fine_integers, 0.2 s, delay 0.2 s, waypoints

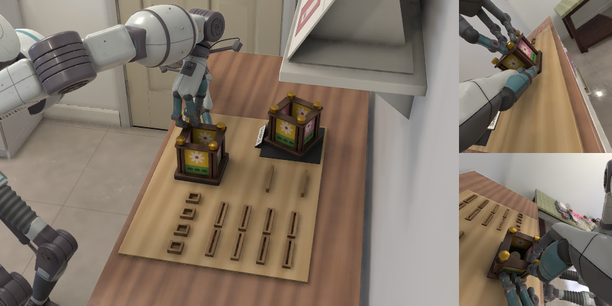R 588 283 140, 2 -3 -100, 2 -100 3, 9, tips 24 40 153, 33 61 153, 8 77 155. L 550 408 0, 18 4 -98, -62 78 -8, 36, tips 73 -127 92, 38 -177 118, 6 -190 125. Base. Camera 1351 -858 1114, -39 68 -62, 87 49 0
58754,28284,13996,31089,365,285,906,2448,4002,15306,3335,6148,15297,843,7748,15510,55039,40774,9,-9854,27821,-295,3562,7316,-12744,9211,3817,-17731,11840,626,-18960,12542,0,0,0

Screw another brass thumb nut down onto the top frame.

58689,28285,13925,31118,659,265,3129,2140,3044,15284,3537,8364,15366,840,8735,15376,55002,40863,-711,-9991,28004,767,2104,7241,-12750,9212,4116,-17451,12139,565,-18018,13509,-17,17,10
